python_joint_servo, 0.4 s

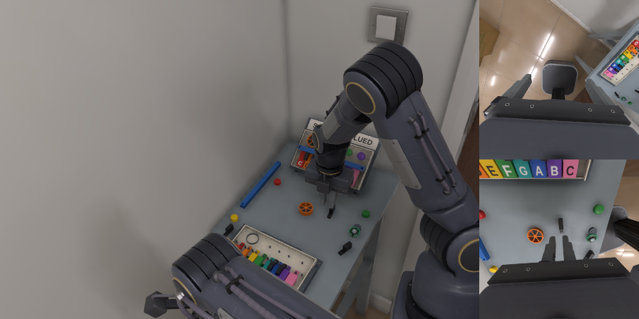R joints -11 29 -68 119 26 35 42, 287 -442 62, 1 0 -100, -93 38 0, 13. L joints -30 29 3 86 -19 77 38, 444 38 264, 0 0 -100, 0 -100 0, 110. Torso joints 501. Base. Camera 324 285 901, 18 -71 -68, -98 -13 -12
right.servo_j([-0.197, 0.506, -1.194, 2.079, 0.451, 0.615, 0.734])
right.gripper.move(0.013)
left.servo_j([-0.517, 0.506, 0.045, 1.493, -0.325, 1.346, 0.664])
left.gripper.move(0.110)
torso.move(0.501)
base.move(0.000, 0.000, 0.000)

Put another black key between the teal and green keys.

right.servo_j([-0.096, 0.497, -1.158, 2.064, 0.454, 0.605, 0.659])
left.servo_j([-0.518, 0.507, 0.045, 1.492, -0.326, 1.346, 0.665])
